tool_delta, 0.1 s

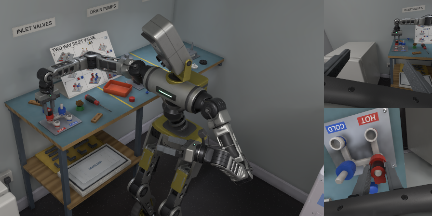R -489 1078 1471, -1 100 0, -65 -1 -76, 29. L 88 851 1008, -92 7 40, 39 34 86, 110. Base. Camera 1154, 5 57 82, 100 -8 0

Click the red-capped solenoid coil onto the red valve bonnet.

R500500513501501500485 L500499503500500500500 B500500500
